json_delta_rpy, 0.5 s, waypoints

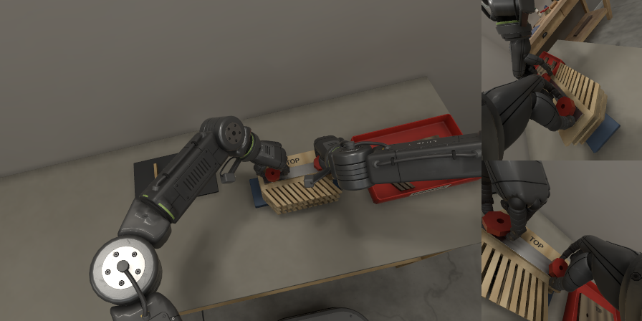R 556 -61 120, -1 0 -100, 100 -3 -1, 23, tips 12 15 104, 13 63 105, 5 38 53, -8 36 47, -18 35 43. L 557 58 120, 0 1 -100, 21 98 1, 23, tips 14 -16 104, 13 -63 106, 5 -38 53, -8 -36 48, -18 -35 43. Base. Camera 268 114 814, 44 2 -90, -19 -97 -11

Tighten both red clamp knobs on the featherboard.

{"right": {"position": {"x": -1.4, "y": -0.8, "z": 0.6}, "rotation": {"roll": 0.1, "pitch": -0.8, "yaw": 57.8}, "grip": 0.33, "thumb": {"thumb_x": 0.1, "thumb_y": -2.4, "thumb_z": 0.0}, "index": {"index_x": 0.0, "index_y": 2.2, "index_z": 0.0}, "middle": {"middle_x": 0.0, "middle_y": -1.0, "middle_z": 5.0}, "ring": {"ring_x": 0.0, "ring_y": 0.0, "ring_z": 3.0}, "little": {"little_x": 0.0, "little_y": -1.0, "little_z": 3.0}}, "left": {"position": {"x": -1.5, "y": -1.8, "z": 0.2}, "rotation": {"roll": -0.6, "pitch": 0.4, "yaw": 58.8}, "grip": 0.32, "thumb": {"thumb_x": -1.1, "thumb_y": 2.7, "thumb_z": 0.0}, "index": {"index_x": -0.1, "index_y": -2.2, "index_z": 0.0}, "middle": {"middle_x": 0.0, "middle_y": 1.0, "middle_z": 6.0}, "ring": {"ring_x": 0.0, "ring_y": 3.0, "ring_z": 3.0}, "little": {"little_x": 0.0, "little_y": 2.0, "little_z": 4.0}}}
